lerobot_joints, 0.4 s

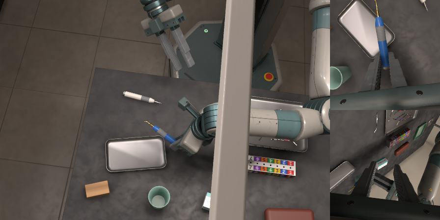R joints 85 35 -83 125 -108 43 83, 532 80 216, 20 80 -57, -32 61 73, 40. L joints 67 38 -55 91 -102 91 -35, 699 205 103, 15 -31 -94, -98 -20 -9, 17. Torso joints 647. Camera 1095 429 1326, -34 -24 -91, -66 75 5
{"right_j1.pos": 84.6, "right_j2.pos": 35.3, "right_j3.pos": -82.7, "right_j4.pos": 124.7, "right_j5.pos": -107.7, "right_j6.pos": 42.7, "right_j7.pos": 82.6, "right_grip.pos": 31, "left_j1.pos": 67.3, "left_j2.pos": 38.3, "left_j3.pos": -54.9, "left_j4.pos": 90.8, "left_j5.pos": -101.8, "left_j6.pos": 90.6, "left_j7.pos": -34.6, "left_grip.pos": 13, "t1.pos": 647.3}

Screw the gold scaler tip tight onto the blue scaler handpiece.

{"right_j1.pos": 84.7, "right_j2.pos": 35.4, "right_j3.pos": -82.7, "right_j4.pos": 124.9, "right_j5.pos": -107.4, "right_j6.pos": 42.7, "right_j7.pos": 82.5, "right_grip.pos": 31, "left_j1.pos": 75.5, "left_j2.pos": 23.4, "left_j3.pos": -63.4, "left_j4.pos": 74.2, "left_j5.pos": -110.1, "left_j6.pos": 100.2, "left_j7.pos": -19.9, "left_grip.pos": 0, "t1.pos": 647.3}
